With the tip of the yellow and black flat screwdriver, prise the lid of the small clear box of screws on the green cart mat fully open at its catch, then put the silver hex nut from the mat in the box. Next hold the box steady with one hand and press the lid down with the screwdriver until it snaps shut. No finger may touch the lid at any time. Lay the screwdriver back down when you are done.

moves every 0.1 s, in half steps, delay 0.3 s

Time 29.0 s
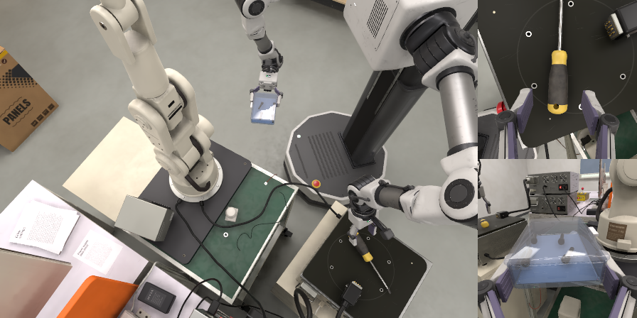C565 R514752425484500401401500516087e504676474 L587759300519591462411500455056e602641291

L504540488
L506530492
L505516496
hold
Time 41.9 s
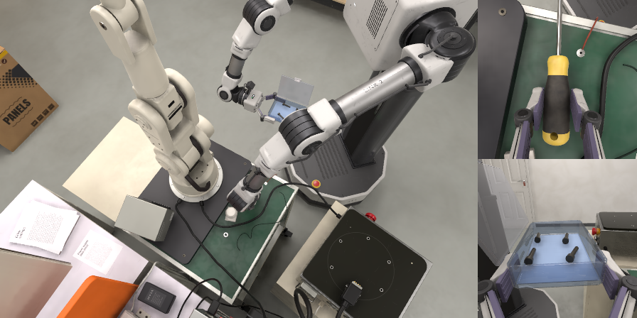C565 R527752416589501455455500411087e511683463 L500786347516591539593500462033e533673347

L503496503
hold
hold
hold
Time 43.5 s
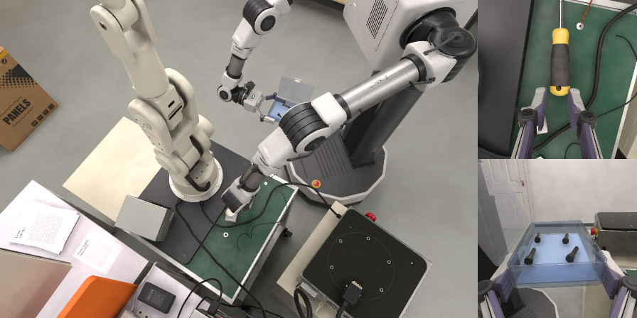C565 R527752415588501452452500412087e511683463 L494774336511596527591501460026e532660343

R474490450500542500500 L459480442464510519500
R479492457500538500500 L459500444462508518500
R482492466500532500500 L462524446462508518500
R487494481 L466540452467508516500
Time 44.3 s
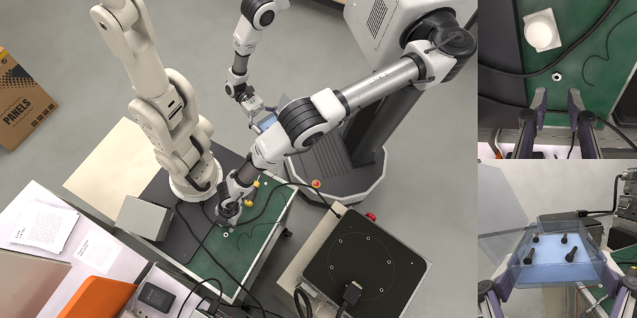C565 R518750398558501418418500442087e510676460 L477773312488597481586500448026e532660345

hold
hold
L503524503500498500500
L506548504500494500500
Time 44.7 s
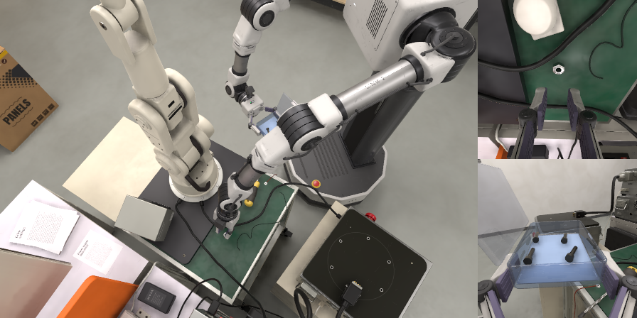C565 R518750398557501418418500443087e510676460 L475776309484595474585500447026e532665346

L508558506
L506544506498496501500
L504524505
hold
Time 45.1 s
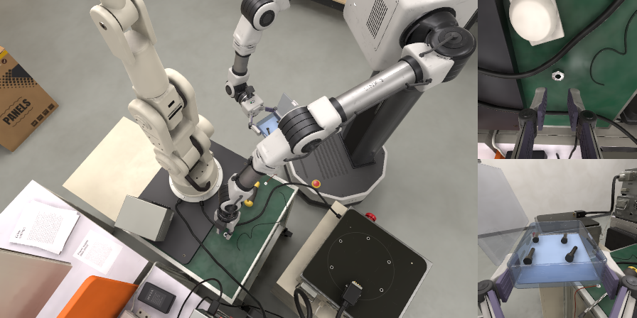C565 R518750398557501418418500443087e510676460 L475781309484595474586500448026e533672347

L503496503501500502500
hold
hold
L505496502500500500474
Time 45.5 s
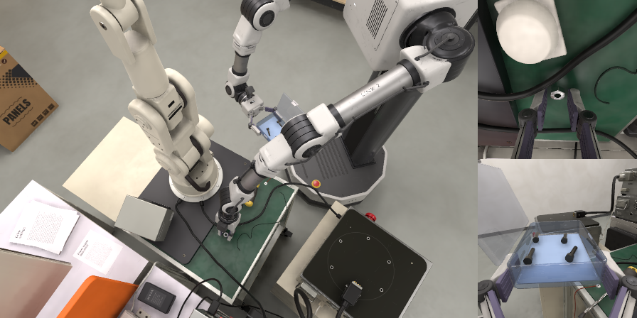C565 R518750398557501418418500443087e510676460 L475788309485595473587499450026e535681349

hold
hold
hold
hold
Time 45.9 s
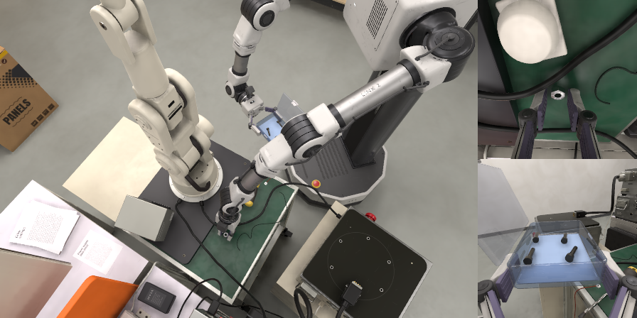C565 R518750398557501418418500443087e510676460 L475788309484595473587500450026e535680348

hold
hold
hold
L505494502
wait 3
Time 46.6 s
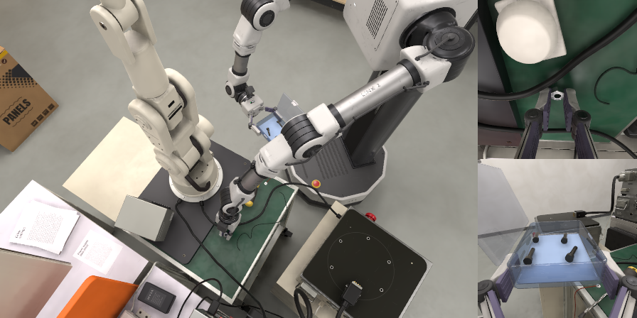C565 R518750398557501418418500443087e510676460 L475788309485595474587500450016e535680348

L503464503498502501500
L503432503500508500500
L506402511501520497500
L514396521503530497500
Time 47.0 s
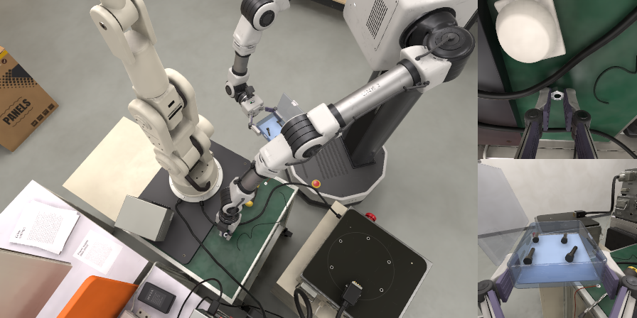C565 R518750398557501418418500443087e510676460 L476788309485595474586500450016e535680348

L522406539503534497500
L532422555504536494500
L538436565504538494500
L538440565505538496500
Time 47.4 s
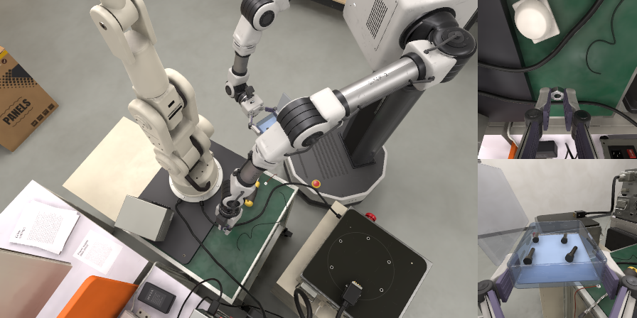C565 R518750398557501418418500443087e510676460 L477770312480595477578501437016e531658345

L540442566506538498500
L540444566506536498500
L541448568504536501500
L543450570503538501500
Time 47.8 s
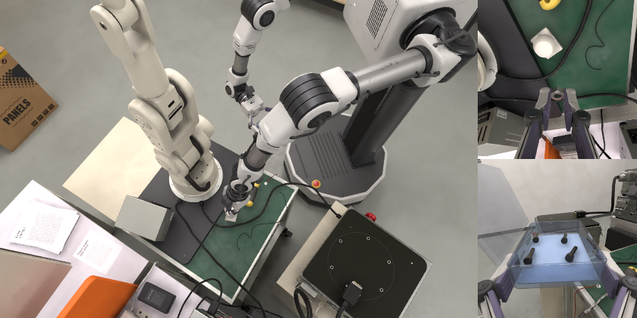C565 R518750398557501418418500443087e510676460 L483757324478596485559501419016e532637345

L544452571503538503500
L546454571503538503500
L550462569503538503500
L552466569501538504500
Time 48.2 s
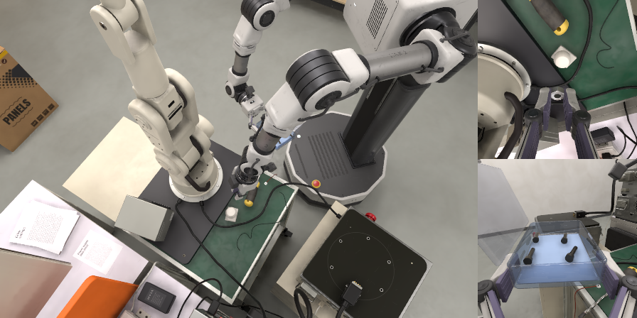C565 R518750398557501418418500443087e510676460 L489747336474596493536503407016e534624347

L550468571501538504500
L549470568501538504500
L546474566501538504500
L544476565501538504500
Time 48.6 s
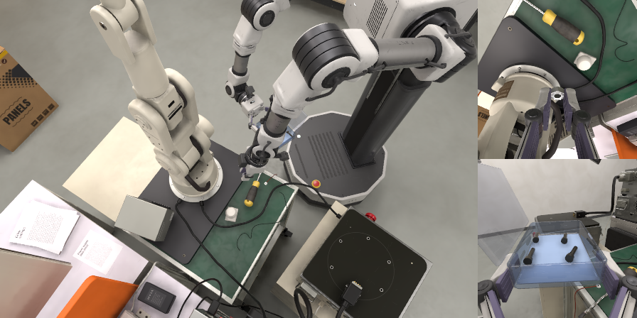C565 R518750398557501418418500443087e510676460 L496739349471596501511505401016e536613352

L540480565499538504500
L539482563499540504500
L538484561499540503500
L536484560499538503500
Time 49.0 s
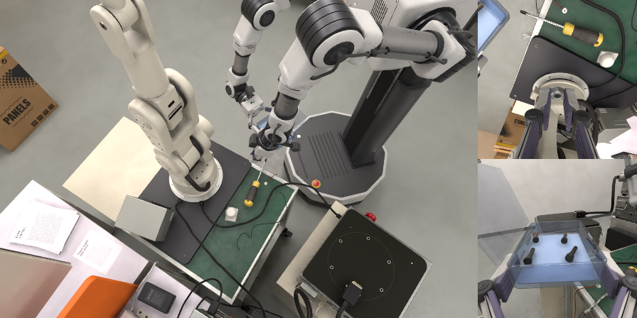C565 R518750398557501418418500443087e510676460 L504734362470595509485505401016e537606359

L537490557497538503500
L537496557496538501500
L538504554498538501500
L540510554497538499500
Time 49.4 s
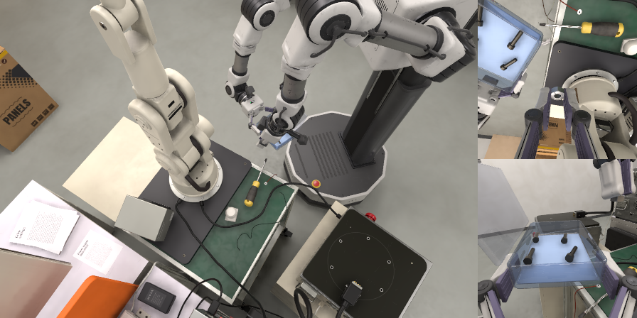C565 R518750398557501418418500443087e510676460 L510731374471595515460502408016e537601369

L542514553499540498500
L539516552500538500500
L532530542500526500500
L523542530
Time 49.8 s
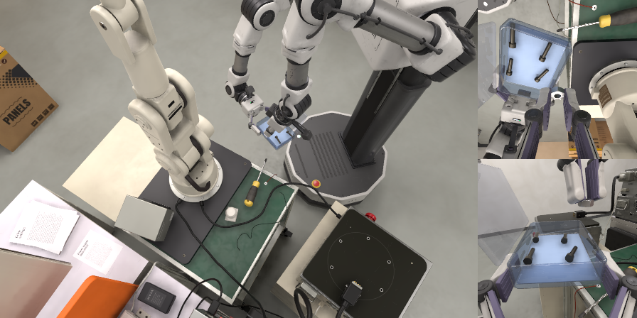C565 R518750398557501418418500443087e510676460 L518732384475595519438499422015e536601381

L512546517
L506540506
L503532501
L504524501
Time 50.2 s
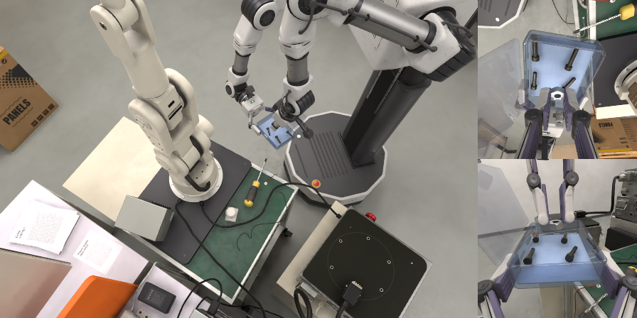C565 R518750398557501418418500443087e510676460 L523738392479595522427500432015e533607391

L503512501
L503502501500500500510
L503498501500500500506
hold
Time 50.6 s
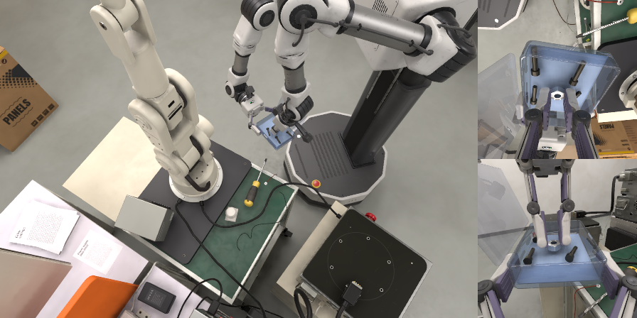C565 R518750398557501418418500443087e510676460 L523745392479595522427500432015e529615390

hold
hold
hold
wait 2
L500502500
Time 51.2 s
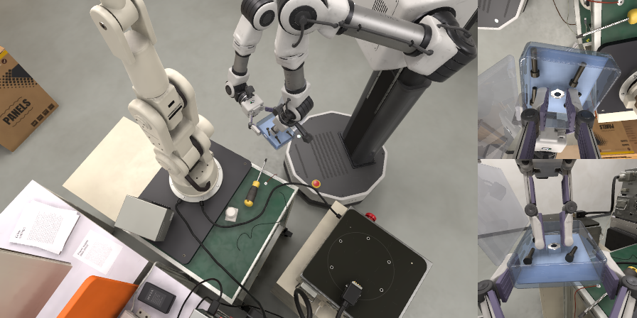C565 R518750398557501418418500443087e510676460 L523745392479595522427500432022e529615390

hold
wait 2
L502468499
L501440496
L495432480494494500500
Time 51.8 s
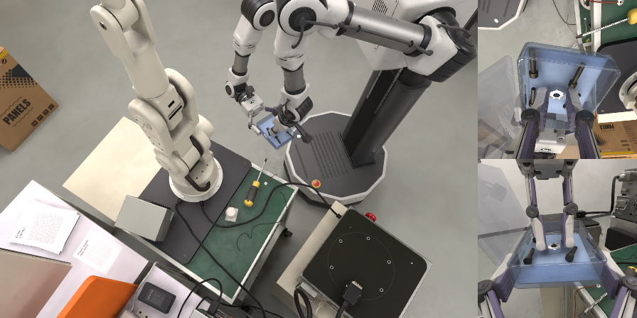C565 R518750398557501418418500443087e510676460 L523745392479595522427500432022e529616390

L490448465487488498500
L484468455483480495500
L484482453481474494500
L484490453483468493500
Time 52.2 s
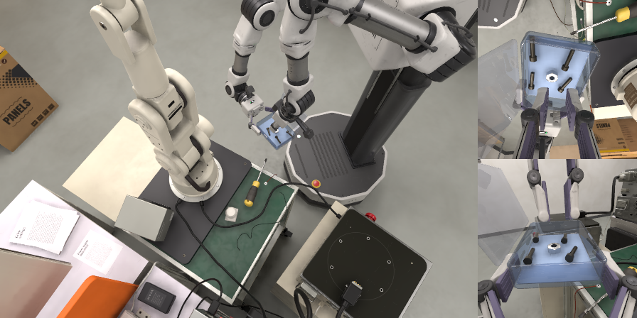C565 R518750398557501418418500443087e510676460 L522736390478595521428499431022e533606391

L485492457485466495500
L485494457488464496500
L484500459490464495500
L484506461494464494500
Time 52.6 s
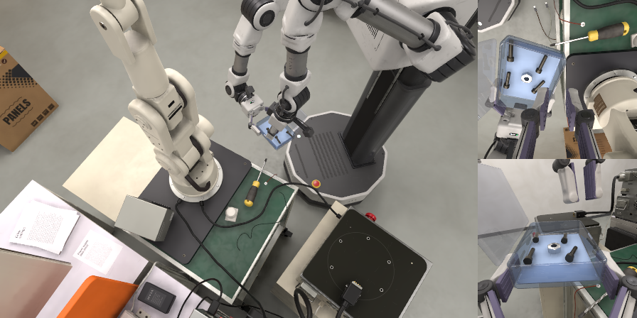C565 R518750398557501418418500443087e510676460 L518731380480598505443492418022e536601390

L483512464495464493500
L484514465495464493500
L484516465497464492538
L486514471498468494500
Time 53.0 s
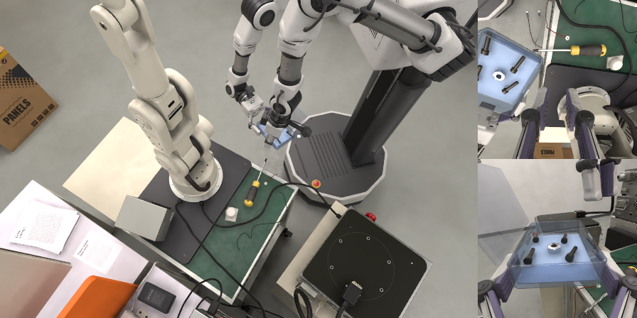C565 R518750398557501418418500443087e510676460 L515732371484599495464490407022e536601385

L490512478501474496500
L492508482501476496500
L491510480502474495500
L487512475502468493500
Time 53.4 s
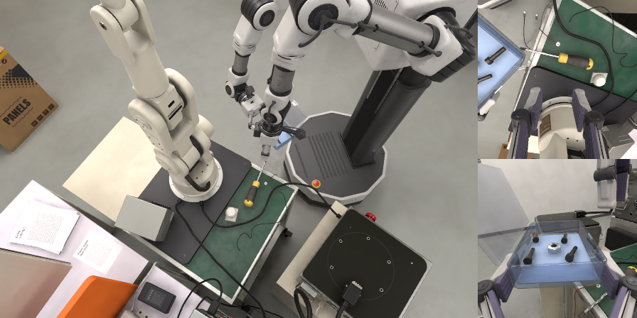C565 R518750398557501418418500443087e510676460 L511735365490599491486490402049e534604378

L486516471504466492500
L483514470504464494500
L486518471504464494500
L487520475504466494500
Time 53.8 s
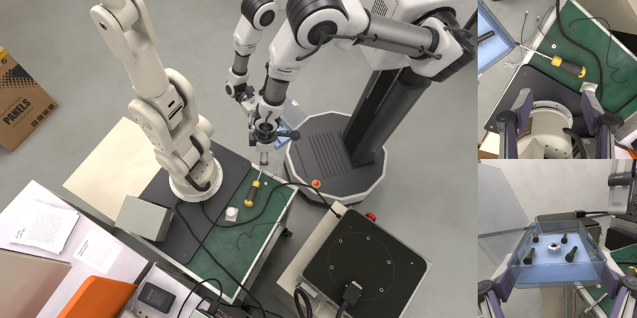C565 R518750398557501418418500443087e510676460 L509737361495600492502492400060e533607372

L490526478506466492500
L489528481507466491500
L492532482507466489500
L493534486507468489500
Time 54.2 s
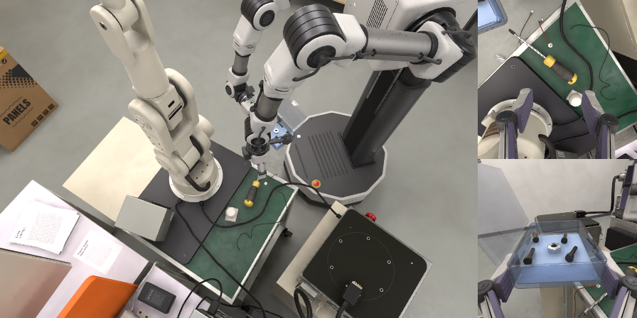C565 R518750398557501418418500443087e510676460 L505742354503600496529495404060e532613364

L493536487509468490500
L493536487509468490500
L493536487509466490500
L493536487509466490500
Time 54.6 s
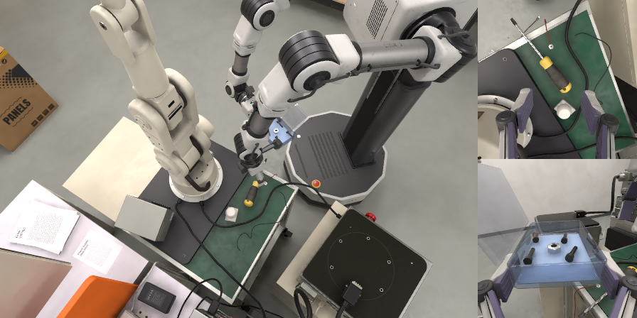C565 R518750398557501418418500443087e510676460 L503749350511599503551497414060e531622358

L493538486512466492500
L493538486512468492500
L493538486514468491500
L491538486514468491500
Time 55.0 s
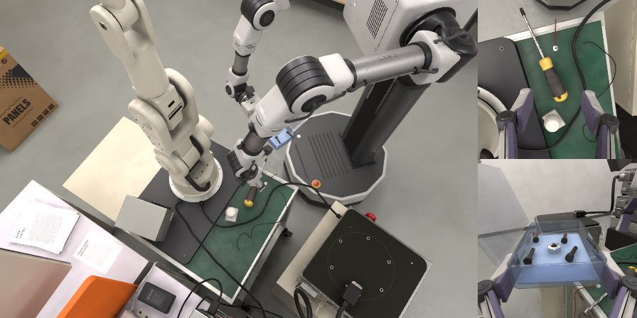C565 R518750398557501418418500443087e510676460 L502756348516598512567498426060e530633352

L491540486514468493500
L491542486513468493500
L493540486513472495500
L493532487512478498500
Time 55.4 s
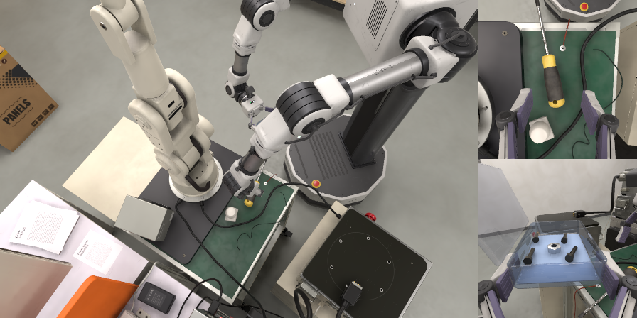C565 R518750398557501418418500443087e510676460 L500765344519594527584499445060e530646347

L498520494506486500500
L500506500
hold
hold
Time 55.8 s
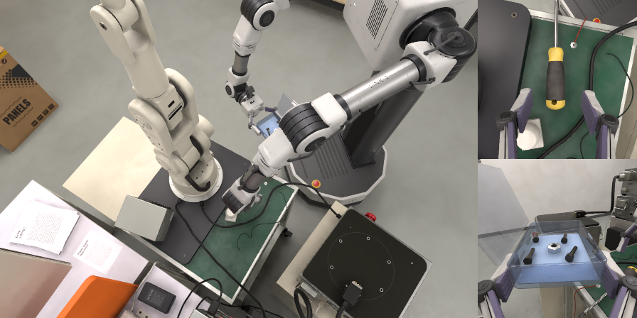C565 R518750398557501418418500443087e510676460 L498773341517591539592500461060e533660343

hold
L506518511500500500490
L510540522
L512552528
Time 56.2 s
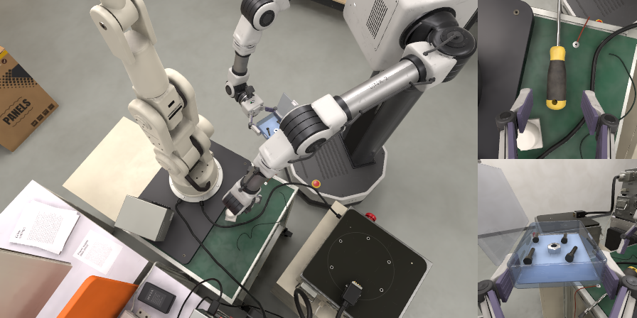C565 R518750398557501418418500443087e510676460 L497773341516591539593500463060e533662342

L510548528
L510540522
L508530518
L504516511
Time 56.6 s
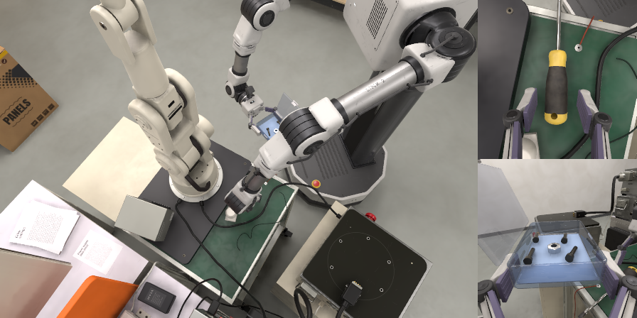C565 R518750398557501418418500443087e510676460 L499781344516591539593499463050e533668345

hold
hold
hold
hold
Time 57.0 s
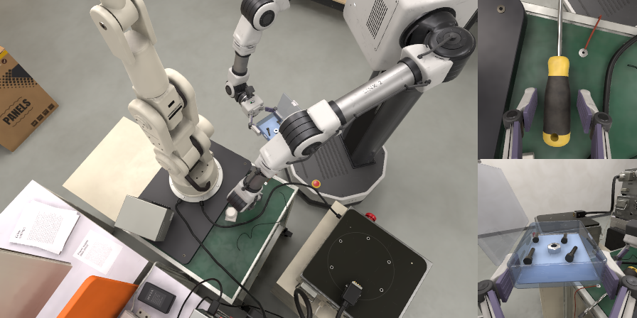C565 R518750398557501418418500443087e510676460 L500787347516591539593500463050e534674347

L503496503500498500460
L503496503500498500460
L503496501500500500460
L503498501500502500490
L503498503500500500490
